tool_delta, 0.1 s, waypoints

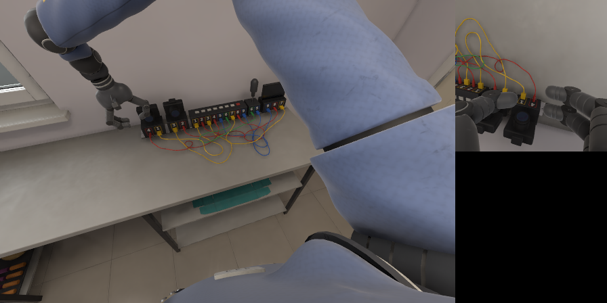R -379 467 571, 11 98 16, -90 16 -41, 40, tips 0 -32 159, 15 31 160, -15 30 160. Base. Head -19 49. Camera 709, 0 76 66, 100 0 0

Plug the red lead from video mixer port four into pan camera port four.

done
